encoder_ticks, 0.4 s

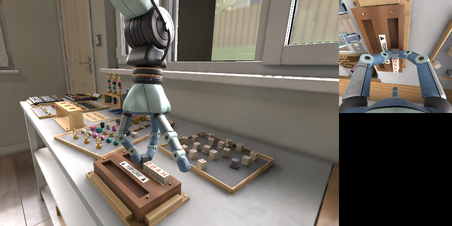R joints 0 24 114 -9 39 42, 389 -25 821, -13 -10 -99, 82 -57 -5, 80, tips 0 -17 146, 14 8 146, -97 56 127. Torso joints 212. Base. Camera 183 -297 1003, 69 68 -25, 71 -71 2
2050,2323,3344,1949,2496,2520,80,0,-17,146,14,8,146,-97,56,127,212,0,0,2048

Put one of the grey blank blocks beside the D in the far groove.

2080,2291,3422,2002,2364,2453,78,0,-14,146,12,8,147,-98,56,126,212,0,0,2048
